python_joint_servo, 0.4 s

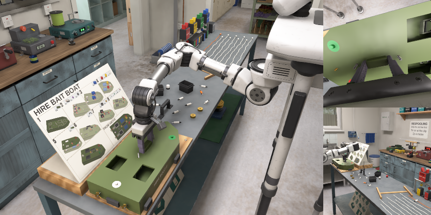R joints 8 104 -91 105 -77 86 -85, 591 343 92, 0 -1 -100, -1 100 -1, 56. Torso joints 629. Base. Camera 164 1028 790, 39 -74 -55, -89 -45 -2
arm.servo_j([0.148, 1.812, -1.588, 1.826, -1.341, 1.501, -1.480])
arm.gripper.move(0.056)
torso.move(0.629)
base.move(0.000, 0.000, 0.000)

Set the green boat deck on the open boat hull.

arm.gripper.move(0.071)
